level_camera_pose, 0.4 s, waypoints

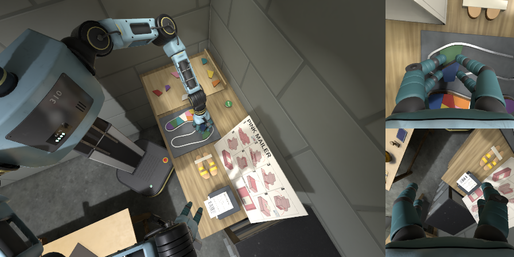R -54 618 -86, 0 100 0, 45 0 89, 112, tips 19 -66 131, 19 66 131, -19 66 131, -19 -66 131. L 16 918 356, 15 94 -30, -89 0 -45, 15, tips 19 17 130, 19 -14 130, -19 -21 131, -19 21 131. Base. Camera 975, -5 93 36, 100 5 0
R487654228500600500545500589112t500500500i500500500m500500500r500500500 L504730339515594470411500455015t500500500i500500500m500500500r500500500 B500500500

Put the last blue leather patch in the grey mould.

Li500500499m500506499r500493498
